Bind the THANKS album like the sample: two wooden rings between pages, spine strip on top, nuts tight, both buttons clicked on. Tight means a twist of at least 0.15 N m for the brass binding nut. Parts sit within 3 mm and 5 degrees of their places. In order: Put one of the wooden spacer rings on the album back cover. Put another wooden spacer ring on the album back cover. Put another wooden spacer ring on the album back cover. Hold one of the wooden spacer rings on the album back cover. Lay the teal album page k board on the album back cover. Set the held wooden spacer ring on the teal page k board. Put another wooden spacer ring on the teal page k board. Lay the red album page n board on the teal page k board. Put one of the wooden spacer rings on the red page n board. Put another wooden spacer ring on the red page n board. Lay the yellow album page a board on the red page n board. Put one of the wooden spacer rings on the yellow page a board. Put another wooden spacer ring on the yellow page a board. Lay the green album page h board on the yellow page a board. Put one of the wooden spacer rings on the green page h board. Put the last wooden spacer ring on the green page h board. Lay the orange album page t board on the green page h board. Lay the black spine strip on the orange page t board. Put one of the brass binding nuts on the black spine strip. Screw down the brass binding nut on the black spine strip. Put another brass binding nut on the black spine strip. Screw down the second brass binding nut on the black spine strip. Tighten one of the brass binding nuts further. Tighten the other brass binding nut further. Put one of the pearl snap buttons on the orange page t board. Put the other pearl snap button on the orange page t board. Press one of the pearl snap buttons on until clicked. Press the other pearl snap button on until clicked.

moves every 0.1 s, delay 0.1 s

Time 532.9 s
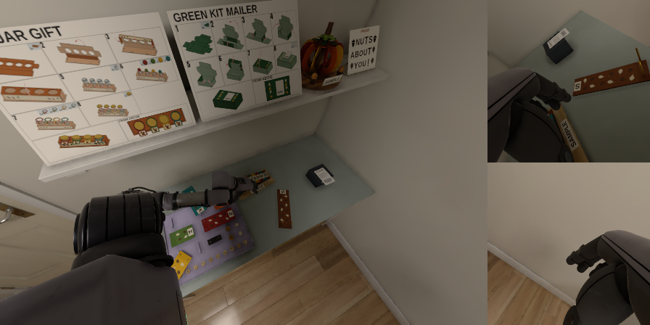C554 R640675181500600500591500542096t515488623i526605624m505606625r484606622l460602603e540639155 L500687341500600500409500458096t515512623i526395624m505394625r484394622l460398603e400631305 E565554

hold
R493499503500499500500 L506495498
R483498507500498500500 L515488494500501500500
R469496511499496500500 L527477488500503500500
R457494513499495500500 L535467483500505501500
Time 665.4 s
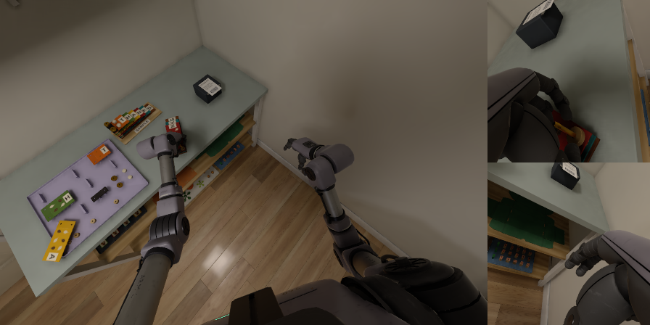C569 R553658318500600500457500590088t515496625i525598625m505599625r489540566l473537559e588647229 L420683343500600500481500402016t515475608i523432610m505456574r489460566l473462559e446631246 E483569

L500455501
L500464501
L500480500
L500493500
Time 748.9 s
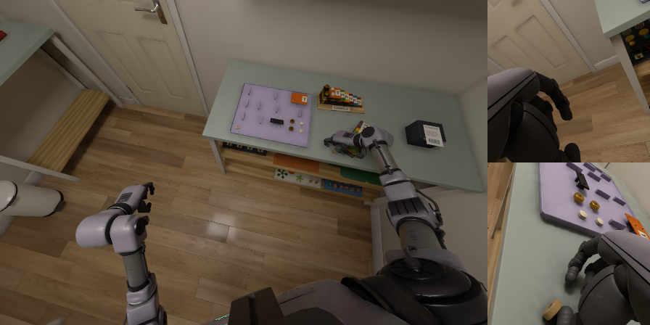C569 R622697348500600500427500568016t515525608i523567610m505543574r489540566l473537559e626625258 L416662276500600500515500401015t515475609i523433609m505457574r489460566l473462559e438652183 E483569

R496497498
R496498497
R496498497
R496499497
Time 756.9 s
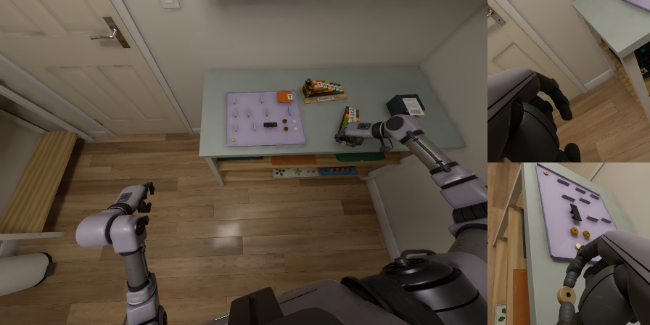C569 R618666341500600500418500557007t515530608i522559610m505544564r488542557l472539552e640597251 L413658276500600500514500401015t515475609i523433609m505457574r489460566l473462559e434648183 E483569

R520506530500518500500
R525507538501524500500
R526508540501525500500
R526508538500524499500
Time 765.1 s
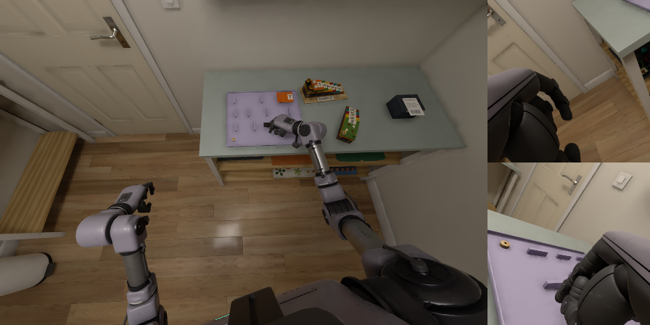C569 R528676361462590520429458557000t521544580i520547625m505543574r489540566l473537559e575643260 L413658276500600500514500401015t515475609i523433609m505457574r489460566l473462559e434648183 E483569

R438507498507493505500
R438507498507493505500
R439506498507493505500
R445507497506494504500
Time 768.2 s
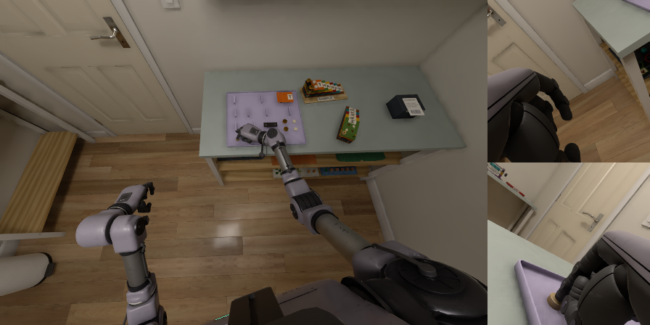C569 R497689361450583527427444539000t521544580i520548625m505543574r489540566l473537559e556641265 L413658276500600500514500401015t515475609i523433609m505457574r489460566l473462559e434648183 E483569

Ri500501500
Ri500499500
R500494500i500497499
R500481500499500498500
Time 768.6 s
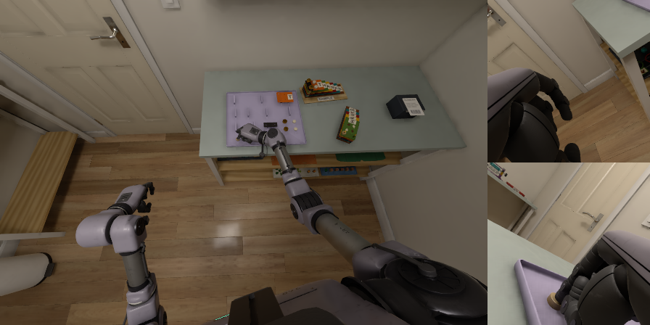C569 R497689361450583527427444539000t521544580i520547624m505543574r489540566l473537559e556641265 L412658276500600500514500401015t515475609i523433609m505457574r489460566l473462559e434648183 E483569

R499471500496499493500i500499500
R496469501493499486500i500501500
R495471503490500481500
R496473503488501478500
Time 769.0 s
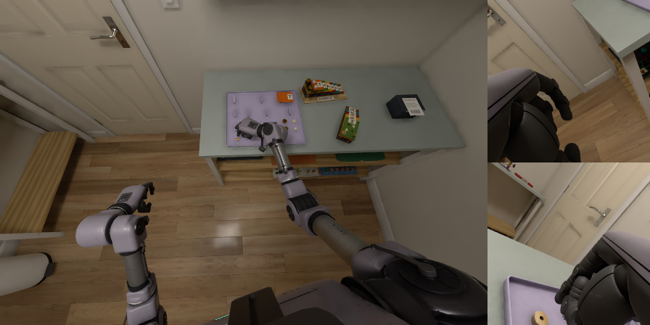C569 R496678361464592519419460543000t521544580i520545624m505543574r489540566l473537559e550640265 L412658276500600500514500401015t515475609i523433609m505457574r489460566l473462559e434648183 E483569

R497473502488501477500
R497474502489500478500
R497479502491500482500
R498485502493500486500
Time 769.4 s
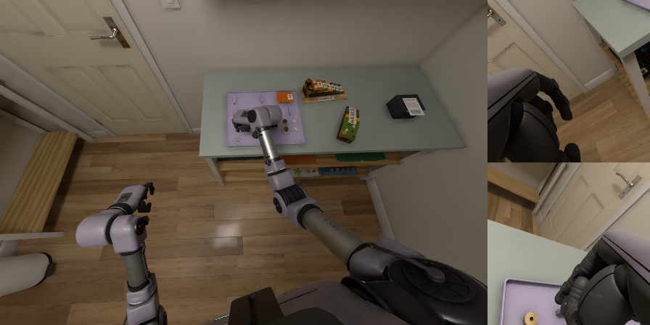C569 R497668361492600504412491547000t521544580i520545624m505543574r489540566l473537559e538632272 L412658276500600500514500401015t515475609i523433609m505457574r489460566l473462559e434648183 E483569

R498491500495500491500
hold
hold
hold
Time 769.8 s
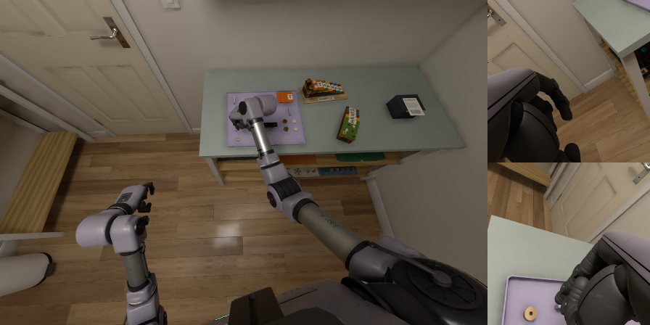C569 R497666361500600500412500548000t521544580i520545624m505543574r489540566l473537559e535629274 L413658276500600500514500401015t515475609i523433609m505457574r489460566l473462559e434648183 E483569

hold
Rt500501502i501505502
R500500500t499500515i502519505
Rt497483537i504539505
Rt495455541i505550500
Rt495449526i504543496
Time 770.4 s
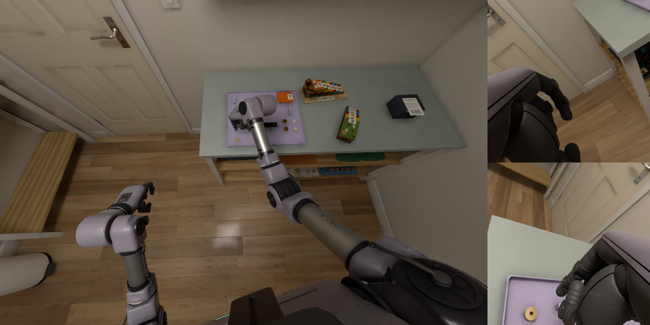C569 R496666361500600500412500548005t519537608i522570629m505543574r489540566l473537559e535629274 L413658276500600500514500401015t515475609i523433609m505457574r489460566l473462559e434648183 E483569

Rt497460506
Ri501512497
hold
hold
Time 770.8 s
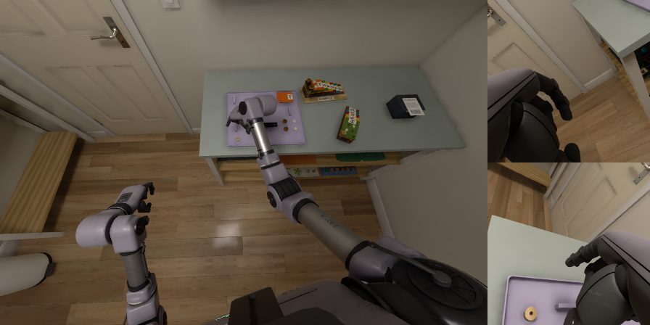C569 R496666361500600500412500548070t515489623i526604625m505543574r489540566l473537559e535629274 L413658276500600500514500401015t515475609i523433609m505457574r489460566l473462559e434648183 E483569

Rt500499500
R500504500t500508501i500495501
R499515500500499500500t500512501i499492501
R498528500500498500500t500514501i499489501
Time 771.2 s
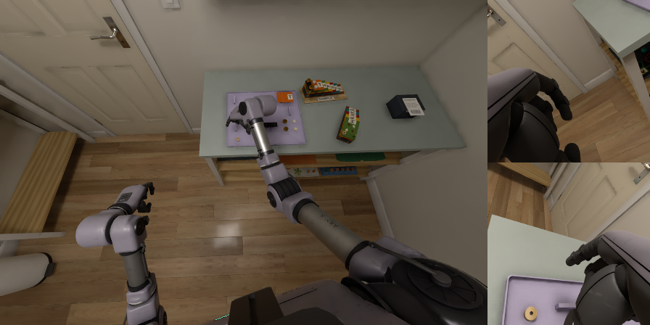C569 R496668361500600500412500547061t515495624i525600626m505543574r489540566l473537559e535629274 L413658276500600500514500401015t515475609i523433609m505457574r489460566l473462559e434648183 E483569

R498538500500498500500t500512495i499490500
R498539500500498500500t500511490i499490495
R499533500t500511486i499490491
R499522501t500510489i499490487
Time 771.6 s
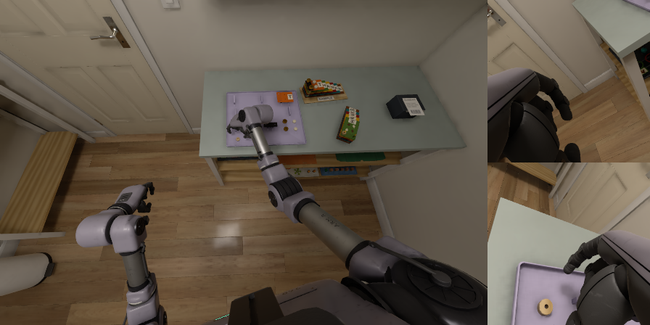C569 R495683361500600499411500545038t515511615i524585621m505543574r489540566l473537559e536629275 L413658276500600500514500401015t515475609i523433609m505457574r489460566l473462559e434648183 E483569

R500511501t500510493i499491488
Rt500510498i499491493
Rt500507499i499490497
Ri500495500
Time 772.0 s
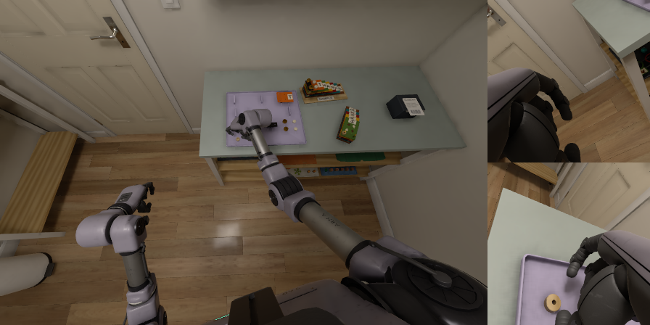C569 R495686361500600500411500545020t515523609i523573610m505543574r489540566l473537559e536629275 L413658276500600500514500401015t515475609i523433609m505457574r489460566l473462559e434648183 E483569

Ri500495500
hold
hold
R500502500t500498500i500498499
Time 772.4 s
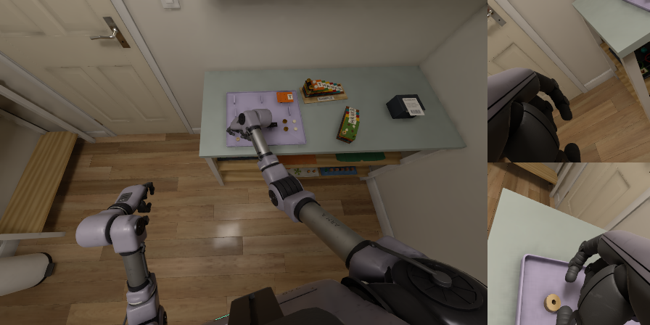C569 R495686361500600500411500545016t516525608i523568610m505543574r489540566l473537559e536629275 L413658276500600500514500401015t515475609i523433609m505457574r489460566l473462559e434648183 E483569

R499512500i500499500
R498522500
R499522500t500502499i500498499m500500499r500500499l500500499
R500516501t500502500i500501500m500500501r500499500l500501500
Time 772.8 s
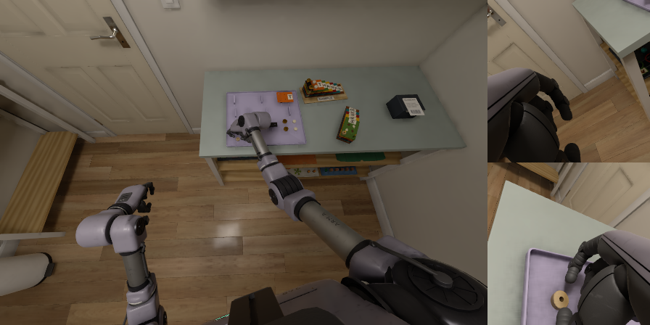C569 R495693361500600500411500545016t516524608i523566609m505543574r489540566l473537559e536628277 L412658276500600500514500401015t515475609i523433609m505457574r489460566l473462559e434648183 E483569

Ri500501500m500500501r500500501
R500503500r500500501l500500501
hold
hold
Rt500502500i500499500
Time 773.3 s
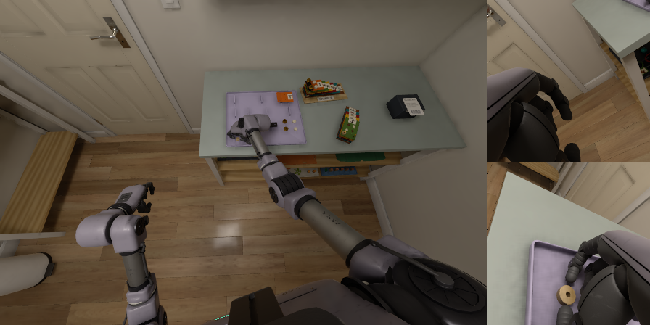C569 R495695362500600500411500545015t516525608i523567609m505543575r489540567l473538560e536628277 L413658276500600500514500401015t515475609i523433609m505457574r489460566l473462559e434648183 E483569

Rt500505500i500495500
hold
Ri500495500
R500500500t500502500i500495500
hold
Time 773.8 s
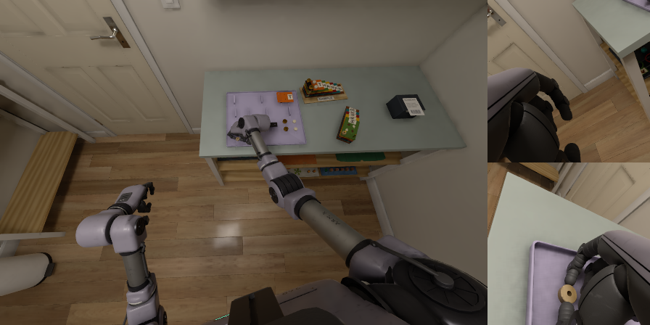C569 R495695361500600500411500545008t516530608i522562609m505543575r489540567l473538560e536628277 L413658276500600500514500401015t515475609i523433609m505457574r489460566l473462559e434648183 E483569

Rt500498500i500499500m500500499r500500499
Rt500501498i500498498m500500497r500500498l500500498
Rt501502498r500500497
Rt501505499i500496499m500500497r500500497l500500497
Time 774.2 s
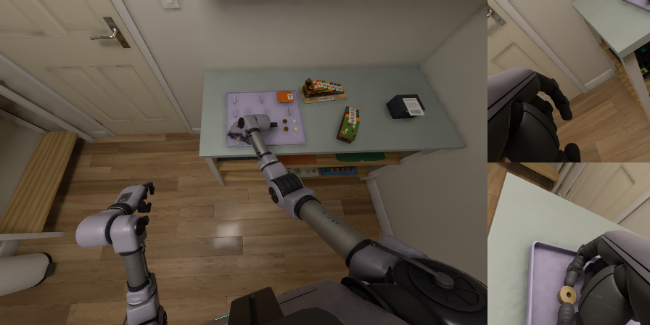C569 R495695361500600500411500545008t515529608i522560609m505543573r489540565l473538559e536628277 L413658276500600500514500401015t515475609i523433609m505457574r489460566l473462559e434648183 E483569

Rm500500497r500500497
Rm500500497r500500497l500500498
Rt500504499i500496498m500500497r500500497l500500498
Rm500500497r500500497l500500498
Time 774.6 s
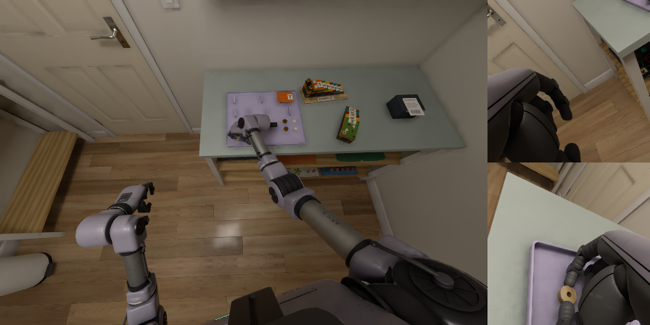C569 R495695361500600500411500545007t516530608i522560609m505544569r489540561l473538556e536628277 L413658276500600500514500401015t515475609i523433609m505457574r489460566l473462559e434648183 E483569

Rm500500497l500500498
R500499500
R500494500m500501498r500501499l500501498
R502489500
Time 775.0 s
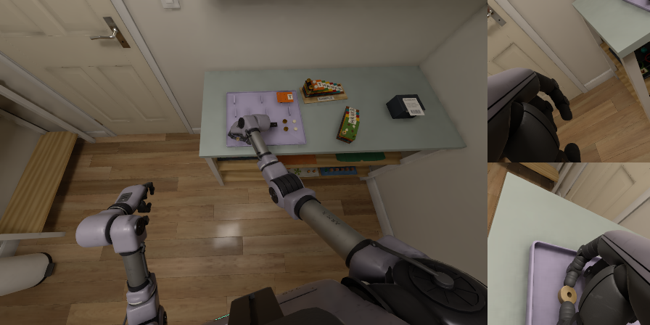C569 R495694361500600500411500545007t515530608i522560609m505544566r489540559l473538554e536628277 L413658276500600500514500401015t515475609i523433609m505457574r489460566l473462559e434648183 E483569

R512485500500502500500
R526483500500505500500m500500499r500501499l500501499
R543486499500508500500
R554491499500511500500
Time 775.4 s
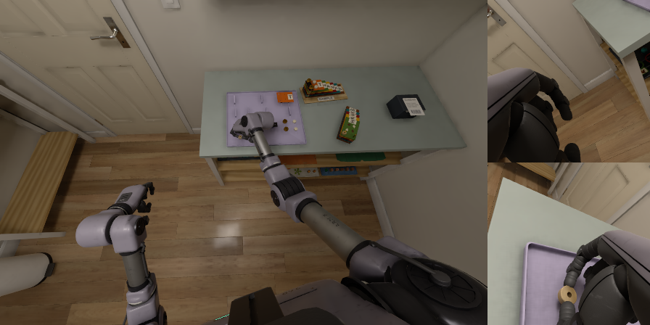C569 R502688361500600500413500549007t515530608i522560609m505544565r488541558l473539552e542633273 L413658276500600500514500401015t515475609i523433609m505457574r489460566l473462559e434648183 E483569

R561493499500512500500
R563493499500512500500
R561493499500512500500
R562494499499512500500
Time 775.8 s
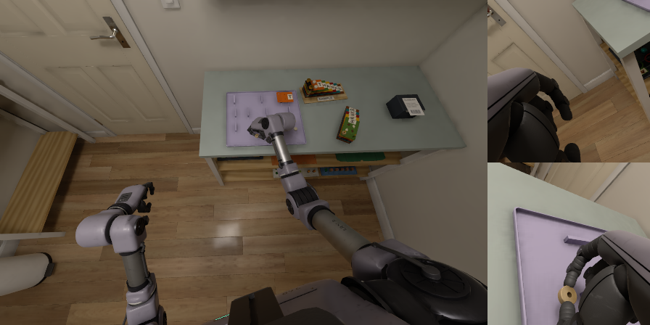C569 R526685361500600501422500563007t515530608i522560609m505544564r488542557l472539552e559640267 L413658276500600500514500401015t515475609i523433609m505457574r489460566l473462559e434648183 E483569

R561494499499512500500
R561493500500512500500
R562493499500513500500
R561493499500512500500
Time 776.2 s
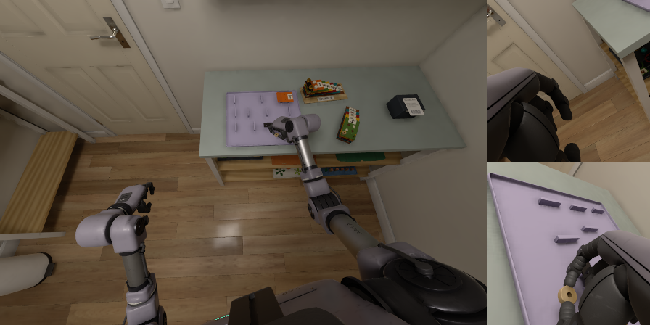C569 R551682360500600500434500575007t515530608i522560609m505544564r488542557l472539552e578641263 L413658276500600500514500401015t515475609i523433609m505457574r489460566l473462559e434648183 E483569

R562493499500512500500
R562493500500512500500
R562493499500513500500
R562493499500512499500
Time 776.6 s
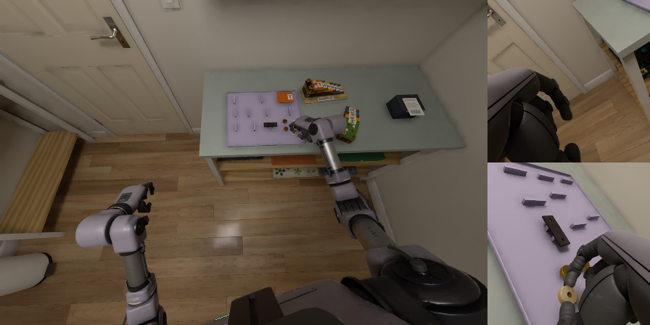C569 R577679360500600500448500586007t515530608i522560609m505544564r488542557l472539552e599636259 L413658276500600500514500401015t515475609i523433609m505457574r489460566l473462559e434648183 E483569

R561493499500512499500
R562493499500512500500
R561493499500512500500
R561493499500512500500
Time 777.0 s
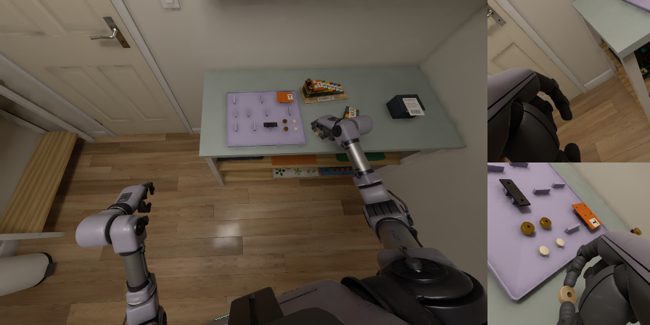C569 R602676359500600500463500593007t515530608i522560609m505544564r488542557l472539552e617626255 L413658276500600500514500401015t515475609i523433609m505457574r489460566l473462559e434648183 E483569

R562493499500513500500
R562493499500513500500
R561493499500512499500
R558494499500511499500
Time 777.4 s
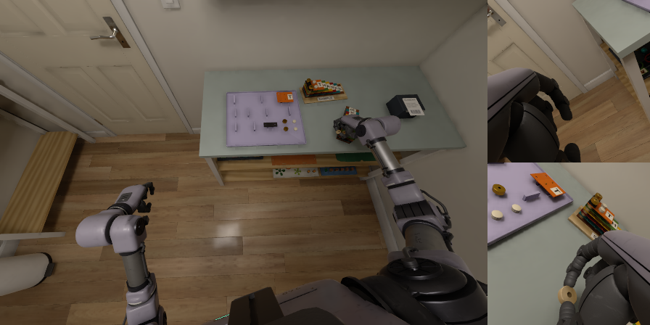C569 R627673358500600500481500598007t515530608i522560609m505544564r488542557l472539552e628615254 L413658276500600500514500401015t515475609i523433609m505457574r489460566l473462559e434648183 E483569

R547495500500509500500
R531496500501507500500
R518497500
R511499499500502499500
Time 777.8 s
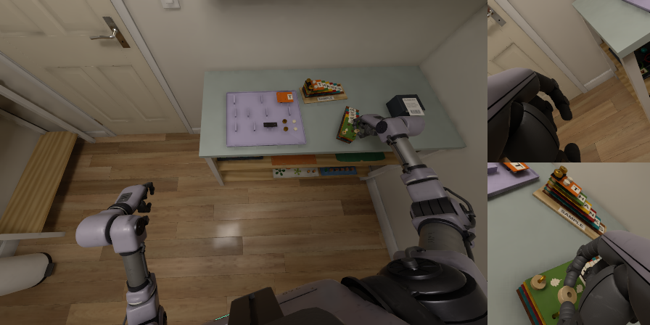C569 R644671358500600500493500600007t515530608i522560609m505544564r488542557l472539552e631610255 L412658276500600500514500401015t515475609i523433609m505457574r489460566l473462559e434648183 E483569

hold
hold
R500500500500500500500
hold
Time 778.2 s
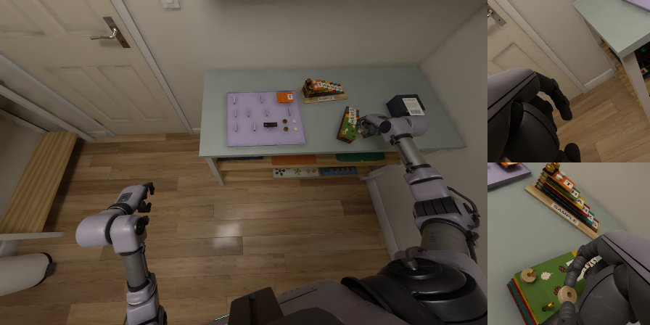C569 R646671358500600500494500600007t515530608i522560609m505544564r488542557l472539552e631610255 L413658276500600500514500401015t515475609i523433609m505457574r489460566l473462559e434648183 E483569

hold
R499510501
R499520500
R498522500
R500516500
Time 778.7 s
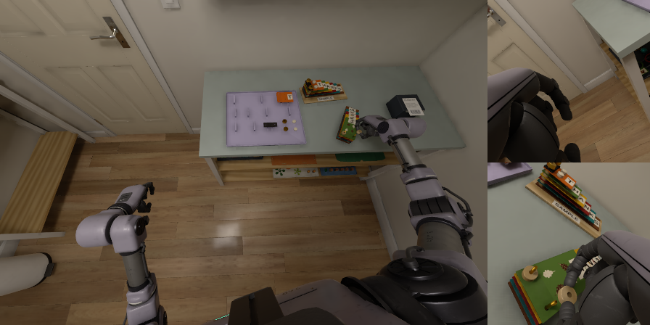C569 R645677358500600500494500600007t515530608i522560609m505544564r488542557l472539552e628614256 L412658276500600500514500401015t515475609i523433609m505457574r489460566l473462559e434648183 E483569

R501513500
R501514500
R499514500
R499511500
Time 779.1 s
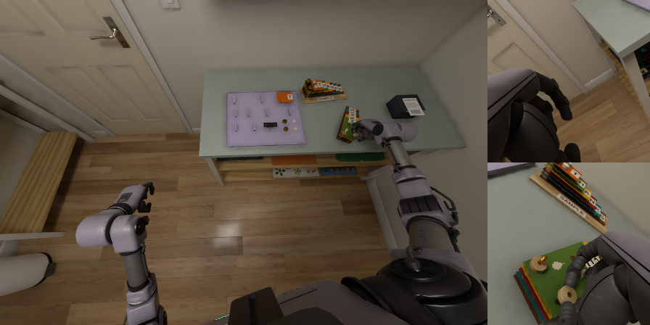C569 R646682358500600500493500600007t515530608i522560609m505544564r488542557l472539552e625617258 L413658276500600500514500401015t515475609i523433609m505457574r489460566l473462559e434648183 E483569

R500506500
hold
Rt502504499
hold
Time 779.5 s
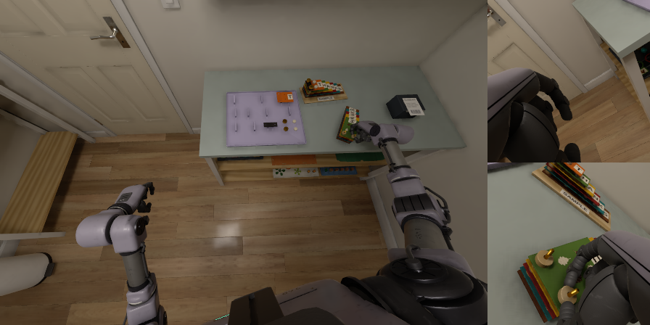C569 R646684358500600500493500600007t515530608i522560609m505544564r488542557l472539552e624617259 L413658276500600500514500401015t515475609i523433609m505457574r489460566l473462559e434648183 E483569

hold
Rt501502499i500498499
Rt499500500i500499500
Ri500501500
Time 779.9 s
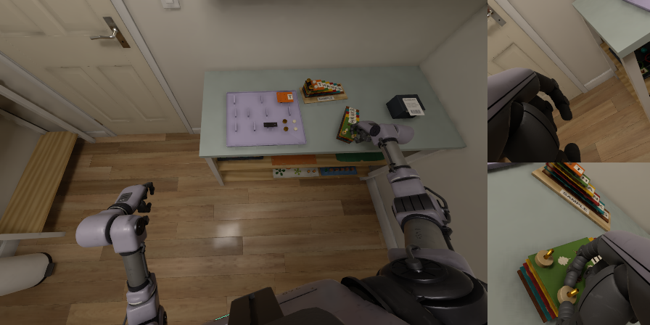C569 R646684358500600500494500600008t516530608i522560609m505544564r488542557l472539552e624617259 L413658276500600500514500401015t515475609i523433609m505457574r489460566l473462559e434648183 E483569

Rt499499500
Rt500499500i500501500
Rt500498500i500501500
Rt500495500i500505500
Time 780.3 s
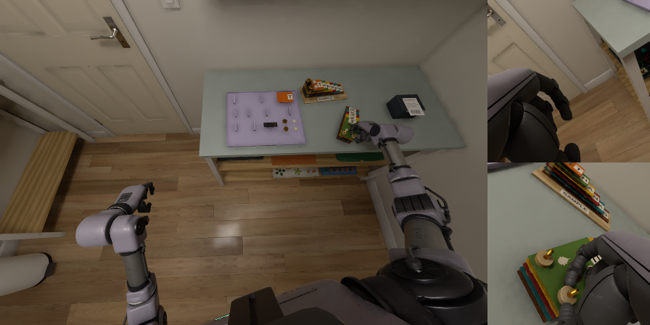C569 R646684358500600500494500600010t515528608i522561610m505544564r488542557l472539552e624617259 L413658276500600500514500401015t515475609i523433609m505457574r489460566l473462559e434648183 E483569

Ri501506500m500499504r500499504l500499503
Rt501498500m500499507r500499505l500499505
Rm500499507r500499506
Rm500500505r500499505l500499504
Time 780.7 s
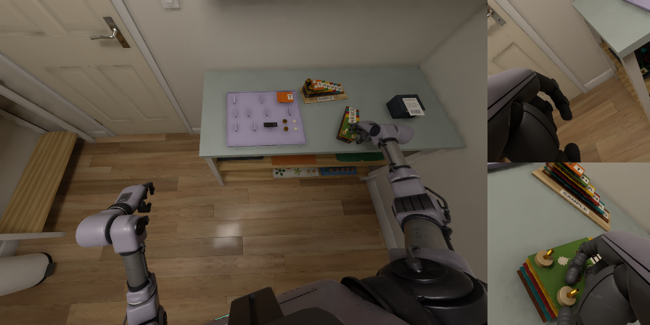C569 R646684358500600500494500600016t515524608i523567610m505543569r489541562l473538556e624617259 L413658276500600500514500401015t515475609i523433609m505457574r489460566l473462559e434648183 E483569

Rt500501500m500500503l500499503
R500497500
R500492500m500500501
R501482500
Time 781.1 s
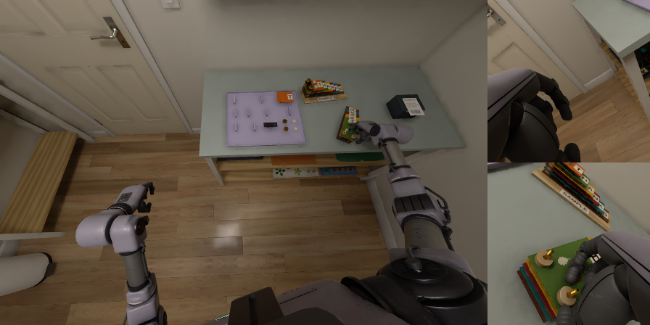C569 R646683358500600500494500600015t516525608i523567610m505543573r489540566l473537559e625617258 L412658276500600500514500401015t515475609i523433609m505457574r489460566l473462559e434648183 E483569

R501469500
R500462500m500500501
R500463500
R499475500
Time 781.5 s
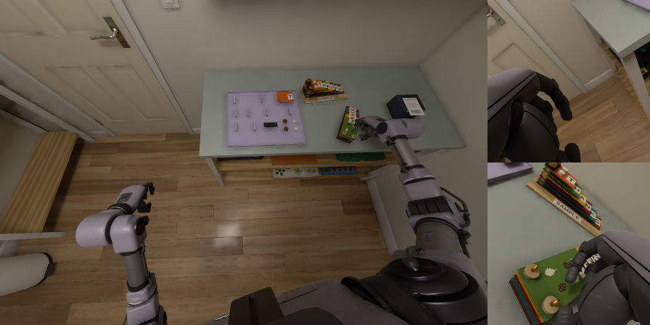C569 R646671358501600500494500600015t516525608i523567610m505543574r489540566l473537559e632609255 L413658276500600500514500401015t515475609i523433609m505457574r489460566l473462559e434648183 E483569

R499487500
hold
R500500500
hold
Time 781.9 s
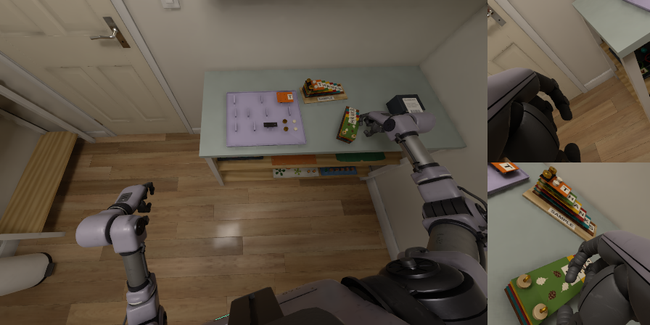C569 R646666358500600500494500600015t516526608i523567610m505543574r489540566l473537559e634606254 L412658276500600500514500401015t515475609i523433609m505457574r489460566l473462559e434648183 E483569

B503499500
B513496500
B528492500
B542488500
B552486500
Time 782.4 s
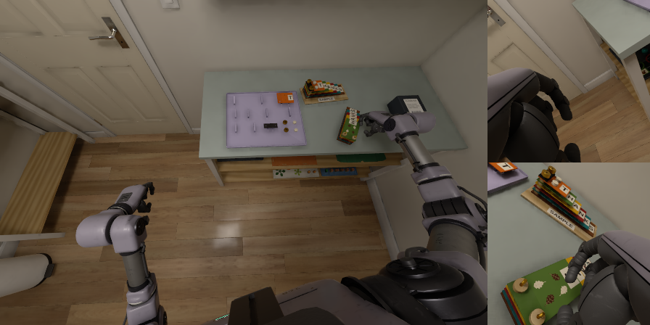C569 R641667369500600500493500600015t516526608i523567610m505543574r489540566l473537559e630607265 L409659285500600500514500401015t515475609i523433609m505457574r489460566l473462559e431648192 E483569

B559484500
B558484500
B552486501
B540489501
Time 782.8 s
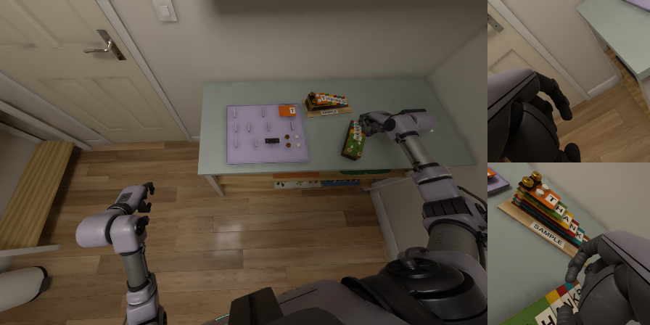C569 R644666364500600500494500600015t516526608i523567610m505543574r489540566l473537559e632606263 L410658283500600500514500401015t515475609i523433609m505457574r489460566l473462559e431648192 E483569

B524493500
hold
hold
hold
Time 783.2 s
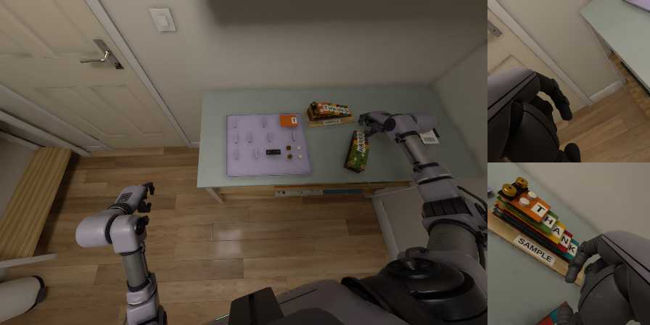C569 R644668358500600500492500600015t516526608i523567610m505543574r489540566l473537559e633608254 L412660273500600500515500401015t515475609i523433609m505457574r489460566l473462559e434650180 E483569

hold
hold
hold
hold
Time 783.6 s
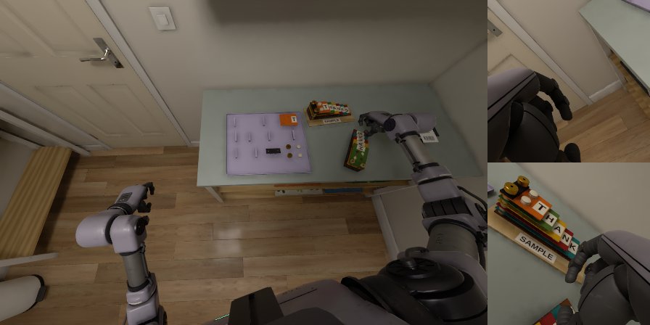C569 R643668358500600500492500600015t516526608i523567610m505543574r489540566l473537559e633608254 L411660273500600500515500401015t515475609i523433609m505457574r489460566l473462559e433649180 E483569

hold
hold
Rt500499502i500502503m500500501
Rt499492510i501512512m500502516
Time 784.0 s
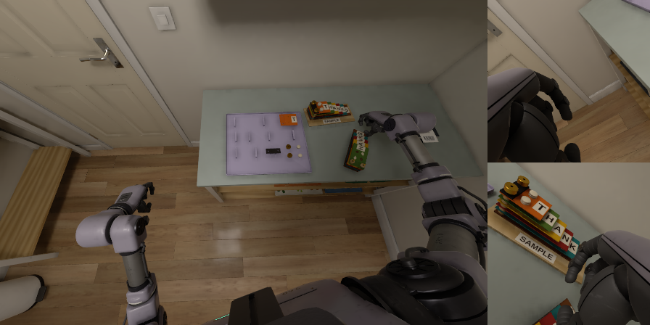C569 R643668358500600500492500600015t516525609i523568610m505543575r489540566l473537559e633608254 L411660273500600500515500401015t515475609i523433609m505457574r489460566l473462559e433649180 E483569

Rt499478515i502526515m500515536
Rt500468512i502529511m500546546
Rt501472505i502522503m500558533
Rm500546513
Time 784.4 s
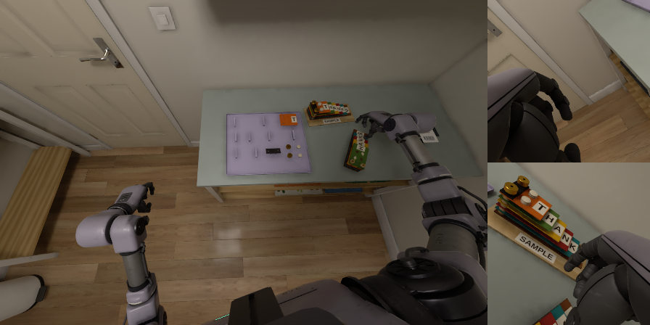C569 R643668358500600500492500600090t515492624i526602625m505592626r489540566l473537559e633608254 L411660273500600500515500401015t515475609i523433609m505457574r489460566l473462559e433649180 E483569

Rt500493498i501506498m500524501
Rt500497499i500503499
Rm500503500
hold
